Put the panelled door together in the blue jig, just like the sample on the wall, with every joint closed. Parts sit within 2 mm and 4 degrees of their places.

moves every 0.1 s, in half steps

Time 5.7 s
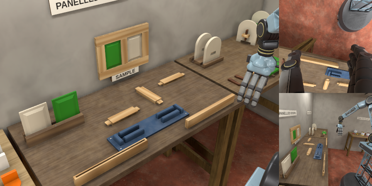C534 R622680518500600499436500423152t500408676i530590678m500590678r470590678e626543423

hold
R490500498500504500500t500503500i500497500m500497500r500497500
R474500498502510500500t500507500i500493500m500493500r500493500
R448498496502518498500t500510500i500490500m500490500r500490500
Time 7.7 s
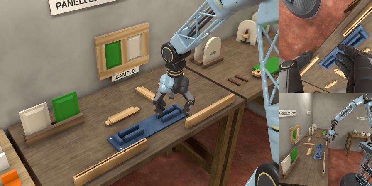C534 R530692500503600507404501528072t500449676i530544678m500544678r470544678e577541427

R400532465502534504500t500503500i500499500m500499500r500499500e444516513
R402536463502532506500t500501500i500503500m500503500r500503500
R402538465502530506500i500502500m500502500r500502500
R404540463502530506500
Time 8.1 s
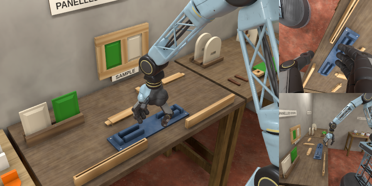C534 R509699493502600508413498550072t500451676i530546678m500546678r470546678e564544430

R406542461500528506500
R408546459500526506500
R410548459500526506500
R410552457500524508500
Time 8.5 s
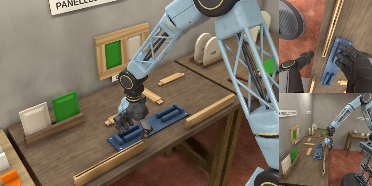C534 R490709484499600508425495566072t500451676i530546678m500546678r470546678e549550431

R414554457500524508500
R420554459500522508500
R422554459498518506500
R438546465498514506500
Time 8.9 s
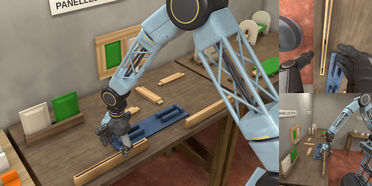C534 R473721475496600507436493576072t500451676i530546678m500546678r470546678e534558431

R458532474500510506500
R478516486500506504500
R492506494
R498502502
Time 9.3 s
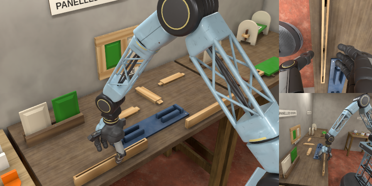C534 R468724473495600507439492579072t500451676i530546678m500546678r470546678e529561430

hold
hold
hold
R504510498t500502500i500498500m500498500r500498500
R506524496t500506500i500495500m500495500r500495500
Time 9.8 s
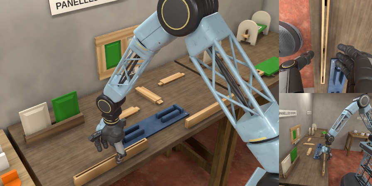C534 R469726472495600507439491579071t500452676i530546678m500546678r470546678e529561431

R506540496t500509500i500491500m500491500r500491500
R504546498t500511500i500489500m500489500r500489500
R504538500t500512500i500488500m500488500r500488500
R502524500t500512500i500488500m500488500r500488500
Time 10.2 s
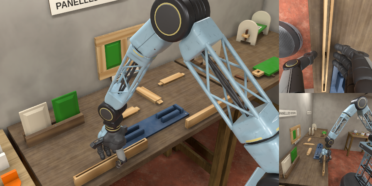C534 R470733472495600507439492579050t500462676i530535678m500535678r470535678e525566433

R500510500t500512500i500488500m500488500r500488500
Rt500512500i500489500m500489500r500489500
R500500500t500512500i500489500m500489500r500489500
Rt500512500i500489500m500489500r500490500
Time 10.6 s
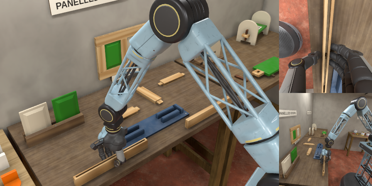C534 R470735472495600507439491579020t500477676i530520678m500520678r470520678e524567434

Rt500505498i500497499m500497499r500497499
Rt500511495i500495498m500495498r500495498
Rt500520491i500491496m500491496r500490496
Rt500521491i500489496m500489496r500489496
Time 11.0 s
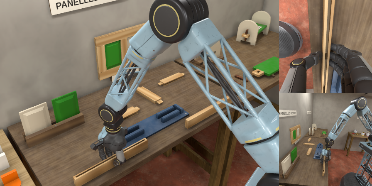C534 R470735472495600507439491579015t500480675i530518678m500518678r470518678e524567434

Rt500521491i500488496m500488496r500488496
hold
Rm500488496
Rr500488496
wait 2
R502490504
R510480512
R524468532
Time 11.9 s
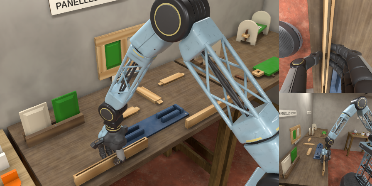C534 R470733473495600507439491579014t500480675i530518678m500518678r470518678e526566434

R540460554
R555458574
R567460587e570486541
R571466593e570492543
